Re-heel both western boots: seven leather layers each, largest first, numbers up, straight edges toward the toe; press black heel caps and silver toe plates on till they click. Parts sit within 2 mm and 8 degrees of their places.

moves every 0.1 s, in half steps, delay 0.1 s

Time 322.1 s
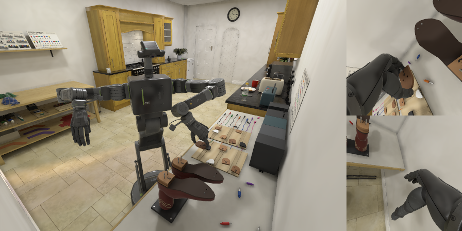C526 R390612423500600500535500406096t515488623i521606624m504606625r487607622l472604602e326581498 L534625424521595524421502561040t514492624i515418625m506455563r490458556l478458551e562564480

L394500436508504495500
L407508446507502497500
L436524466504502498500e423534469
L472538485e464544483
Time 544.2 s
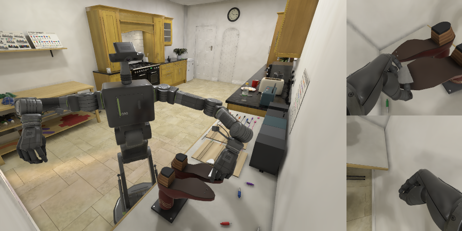C526 R365612380500600500536500407000t515541624i521551626m504550625r488551622l473553610e299582454 L545635379482598512554500584026t517481608i516424609m506455563r490457556l478458551e558591468

hold
L503500502
L504500500
L503502499
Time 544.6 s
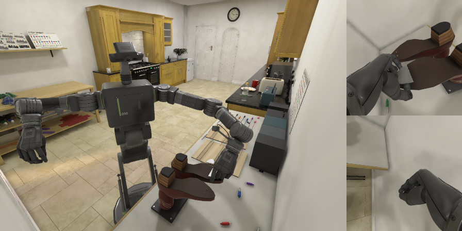C526 R365612380500600500536500407000t515541624i521551626m504550625r488551622l473553610e299582454 L545635380482598512555499584026t517481608i516424609m506455563r490457556l478458551e558591468

L502504501
L502504501t501488495i502512494
L498504499t501489496i502508496
L497504501t500491497i501507497
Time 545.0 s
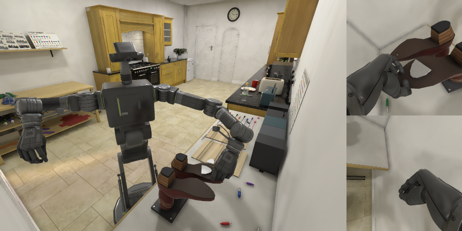C526 R365612381500600500536500407000t515541624i521551626m504550625r488551622l473553610e299582454 L546636380482598512555499584011t518472605i518435606m506455563r490457556l478458551e558592468

L497506501t500494498i501504499
Lt499497499i500502499
L497508501t500499499i500500501
L497508501t499500500i500499501
L499506502t500502501i500499501m500500501r500500501l501501501
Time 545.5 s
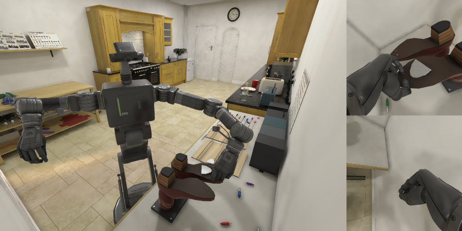C526 R365612381500600500536500407000t515541624i521551626m504550625r488551622l473553610e299582454 L546636380482598512554499584011t517471605i518435606m506455563r490457556l478458551e558592468

L499506502503500499500i500498500m500500503r500501502l501501502
Li499498501m500501504r500501503l501501503
L500506500504500498500t500502501i499497501m500501504r500501503l500501503
L499506502504502498500t500502501m500501504r500501503l500501503
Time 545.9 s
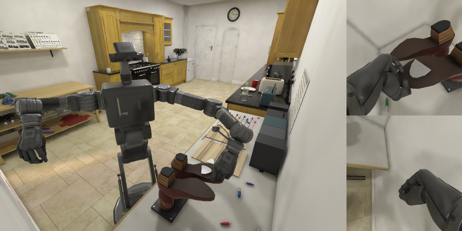C526 R365612380500600500536500407000t515541624i521551626m504550625r488551622l473553610e299582454 L546636380483598513554498584012t517472605i518434606m506456565r490458558l479459552e558592468

L500504500t501500501i500499501m500500503r500501503l500501503
L502502501503500499500t500502501i499497502m500500503
Lr500500502l501500502
L501502503m500500502r500500502
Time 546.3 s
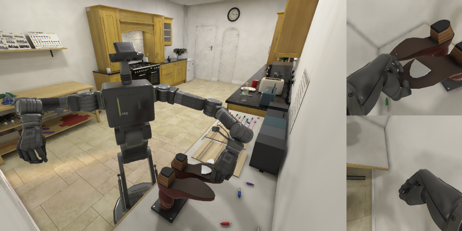C526 R365612381500600500536500407000t515541624i521551626m504550625r488551622l473553610e299582454 L546636380484598515555496584012t517472606i518434606m506456570r490459562l478460556e558591467

L502500501t500501500
L503502502l500500501
L503500499t500501500i500497501m500500503r500500502l500500502
L500500500
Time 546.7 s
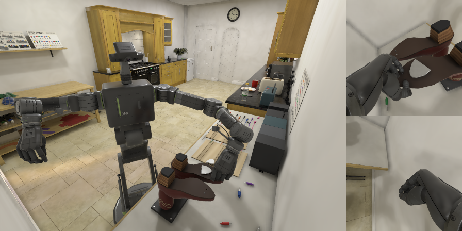C526 R365612381500600500536500407000t515541624i521551626m504550625r488551622l473553610e299582454 L546636380484598515555496584015t517474606i517433607m506456572r490459564l479460558e558591467

L500500500i500496501
Li499497501r500500501l500501501
hold
Li499497502
Lt500501500i499497502
Lt499507500i498490501
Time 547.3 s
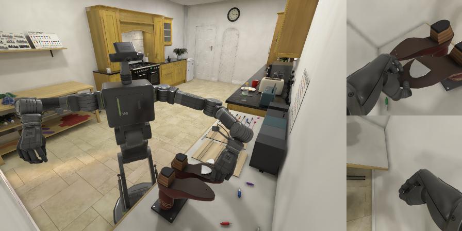C526 R365612380500600500536500407000t515541624i521551626m504550625r488551622l473553610e299582454 L546636380484598515555496584017t517475606i517431607m506456574r490459566l479461560e558591467

L500498500t498512505i497483505
Lt498511505i497481506
L500500500i497484506
L500498500i498486504
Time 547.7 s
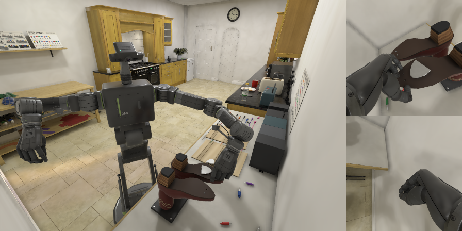C526 R365612381500600500536500407000t515541624i521551626m504550625r488551622l473553610e299582454 L546635380484598515555496584033t515486611i515420611m506456574r490459566l479461560e558591467

L501492498
L499482497i500499500
L501470498i501508499
L501474503i501510498
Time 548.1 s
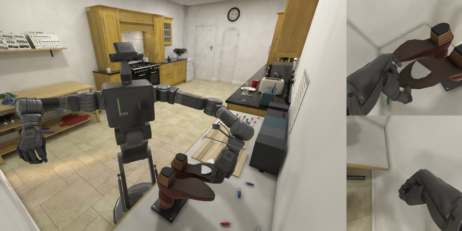C526 R365612380500600500536500407000t515541624i521551626m504550625r488551622l473553610e299582454 L546632380484597515555496584040t515488611i514410614m506456574r490459566l479461560e558590467

Li501507499
hold
hold
L500496500i500501499
L500480500501492498500t500499500i500501500
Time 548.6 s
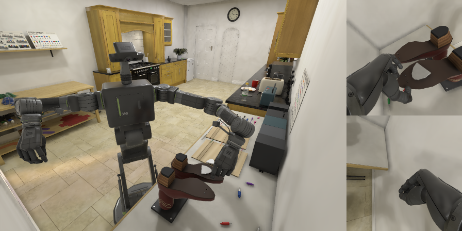C526 R365612380500600500536500407000t515541624i521551626m504550625r488551622l473553610e299582454 L546630380484597515555496584035t515488611i515419612m506456574r490459566l479461560e558589467

L496462502500482496500t500496500i500504500m500500499r500500499l500499499
L494464506501466491500t500499500i500501500m499500500r499500500l500499500
L493476507502450489500t500497500i500503499m500500499r500500499l500500499
L492486509503440488500t501495499i501505498m500500497r500500497l500500497
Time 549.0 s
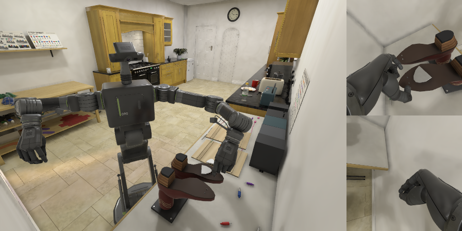C526 R365612380500600500536500407000t515541624i521551626m504550625r488551622l473553610e299582454 L545624380485598514543493590032t515486611i515421612m506456574r490459565l479461559e560586471

L492490509503438488500t501493499i501507498l501500497e513474532
L490494508503436488500m500500497r500500497
L490494508502436489500t499505500i499495500m500500503r500500503l500500503
L489496507502436489500t500504497i500495498r500500502l500500502
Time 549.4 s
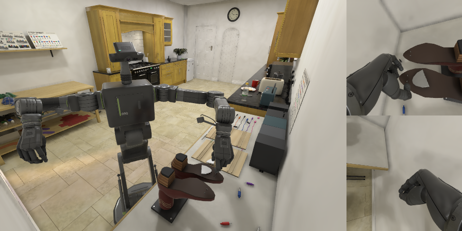C526 R365612381500600500536500407000t515541624i521551626m504550625r488551622l473553610e299582454 L543622382489599510493489599022t516479610i516428610m506456571r490460562l479461556e563581478

L491494506500436488500t500505498i499494499r500500502
L491494506499436490500r500500501l500500501
L491496506499436490500
L489496507499434490500e486488463
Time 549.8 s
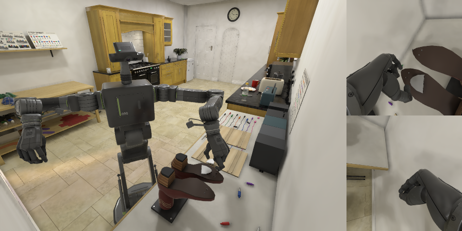C526 R365612380500600500536500407000t515541624i521551626m504550625r488551622l473553610e299582454 L542622383493600506454491588031t516485608i516421609m506456574r490460565l479461559e562579476

L490496508498434492500e481486455
L491496506500436493500e479488454
L490498508500436493500
L491502506497440493500
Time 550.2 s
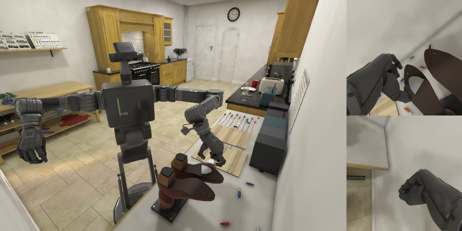C526 R365612380500600500536500407000t515541624i521551626m504550625r488551622l473553610e299582454 L540621385497600503418496558031t516485608i516421609m506456574r490460566l478461560e559577468

L494506506496448495500
L494514506499460497500
L497518505499472497500e484496476
L498512503498484499500
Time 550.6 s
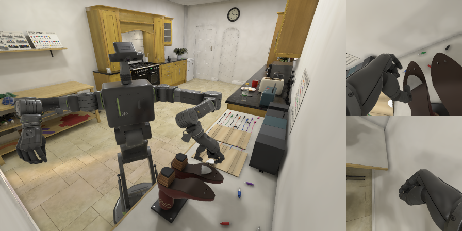C526 R365612380500600500536500407000t515541624i521551626m504550625r488551622l473553610e299582454 L538622386501600500403501523031t516485608i516421609m506456574r490460566l478461560e554578459

L501502503500494500500
hold
hold
hold
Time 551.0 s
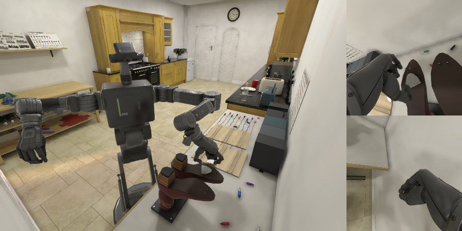C526 R365612380500600500536500407000t515541624i521551626m504550625r488551622l473553610e299583454 L538624386501600500401501516031t516485608i516421609m506456574r490460566l478461560e553577458

hold
L503520502
L503540502
L503548502
L503540502
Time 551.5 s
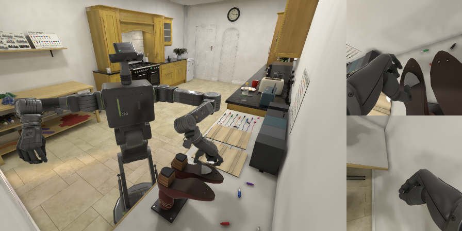C526 R365612380500600500536500407000t515541624i521551626m504550625r488551622l473553610e299583454 L538628386501600500401501516031t516485608i516421609m506456574r490460566l478461560e553579458

L502532504
L502522501
L500512500
hold
